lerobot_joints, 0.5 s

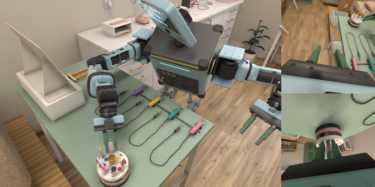R joints 121 21 -78 76 -107 60 -164, 711 -29 81, 52 42 -75, -64 76 -2, 22. L joints 122 97 -66 124 -80 59 4, 475 401 172, 69 -32 -65, -43 -90 0, 47. Torso joints 308. Base. Camera 1007 271 685, -67 -39 -63, -50 86 0
{"right_j1.pos": 120.9, "right_j2.pos": 21.0, "right_j3.pos": -77.7, "right_j4.pos": 75.8, "right_j5.pos": -106.6, "right_j6.pos": 60.2, "right_j7.pos": -164.4, "right_grip.pos": 20, "left_j1.pos": 122.3, "left_j2.pos": 97.1, "left_j3.pos": -66.2, "left_j4.pos": 124.5, "left_j5.pos": -80.4, "left_j6.pos": 59.3, "left_j7.pos": 4.5, "left_grip.pos": 43, "t1.pos": 307.8, "forward.pos": 0.0, "left.pos": 0.0, "turn_left.pos": 0.0}

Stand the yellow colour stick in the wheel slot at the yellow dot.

{"right_j1.pos": 122.1, "right_j2.pos": 32.9, "right_j3.pos": -74.8, "right_j4.pos": 92.0, "right_j5.pos": -102.6, "right_j6.pos": 64.6, "right_j7.pos": -161.3, "right_grip.pos": 24, "left_j1.pos": 122.3, "left_j2.pos": 97.1, "left_j3.pos": -66.2, "left_j4.pos": 124.5, "left_j5.pos": -80.4, "left_j6.pos": 59.3, "left_j7.pos": 4.5, "left_grip.pos": 43, "t1.pos": 307.8, "forward.pos": 0.0, "left.pos": 0.1, "turn_left.pos": 0.0}
